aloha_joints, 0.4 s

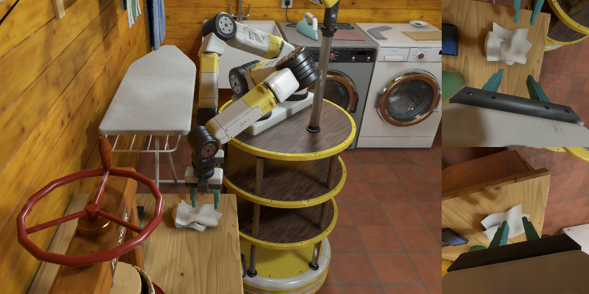R joints -64 69 33 101 -49 10 -10, -4 458 74, -35 34 -87, -70 -72 0, 36. L joints -17 -59 -106 106 -56 64 59, -114 582 143, 11 -13 -98, -77 -63 0, 60. Camera -846 1279 986, 59 -61 -53, -72 -70 1
[-0.293, -1.030, -1.858, 1.842, -0.986, 1.123, 1.026, 0.55, -1.124, 1.206, 0.574, 1.763, -0.856, 0.181, -0.180, 0.33]

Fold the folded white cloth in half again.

[-0.292, -1.029, -1.858, 1.842, -0.985, 1.124, 1.026, 0.55, -1.101, 1.361, 0.648, 1.635, -0.901, 0.284, -0.333, 0.26]
